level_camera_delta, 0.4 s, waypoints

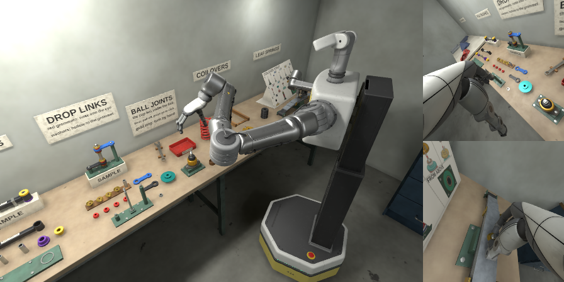R 673 909 1764, -1 100 0, 90 1 44, 6, tips 17 35 122, 19 65 124, 7 48 68, -11 47 60. L -117 619 956, 0 100 -1, 94 0 33, 104, tips 9 10 133, 25 -112 135, 6 -113 135, -11 -113 131. Base. Camera 987, -3 60 80, 100 5 0

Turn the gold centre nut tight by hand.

R500500501499574499494t501503499i500498499m500500500r500499500 L500500500 B500500500
